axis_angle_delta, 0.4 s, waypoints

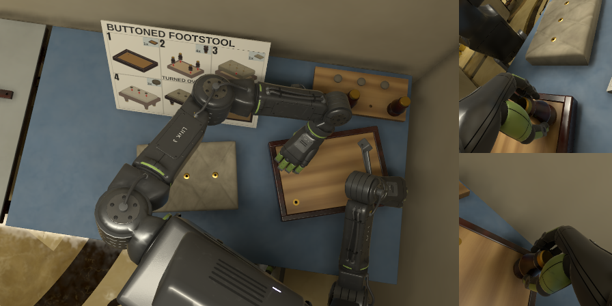R 449 -230 88, 1 -1 -100, 56 -83 2, 41, tips 15 20 124, 21 75 126, 4 76 125, -12 70 122, -28 72 109. L 397 26 83, -1 0 -100, 99 -16 -1, 43, tips 15 -18 124, 21 -77 125, 4 -76 125, -12 -72 122, -28 -75 109. Base. Camera 129 47 1236, 15 10 -98, 55 -83 0

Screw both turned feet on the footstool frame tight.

right position: -0.1 0.1 -0.3; rotation: 0.00 0.02 1.00 42.0; gripper: 5.3; thumb: 0.0 -0.7 0.0; index: 0.0 0.4 0.0; middle: 0.0 0.4 0.0; ring: 0.0 1.1 0.0; little: 0.0 1.0 0.0
left position: -0.1 0.0 -0.1; rotation: 0.01 0.00 1.00 42.0; gripper: 5.2; thumb: 0.0 0.5 0.0; index: 0.0 -0.4 0.0; middle: 0.0 -0.4 0.0; ring: 0.0 -0.9 0.0; little: 0.1 -0.8 0.0
base: 0.0 0.0 0.0
